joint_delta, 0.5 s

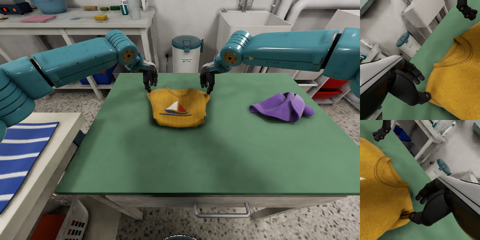R joints 119 22 -114 73 -97 47 -137, 702 -112 864, -1 0 -100, 96 26 -1, 33, tips 15 23 124, 21 70 125, 4 71 125. L joints 104 25 -89 70 68 -59 36, 713 124 864, 0 0 -100, -97 25 0, 33, tips 15 -23 124, 21 -70 126, 4 -71 125. Torso joints 167. Base. Head 0 49. Camera 210 0 1216, 66 0 -75, 0 -100 0

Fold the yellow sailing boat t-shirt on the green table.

R491500495501487490510499t500500500i500500500m500500500 L490501498502489510506501t500500500i500500500m500500500 B500500500 E501500
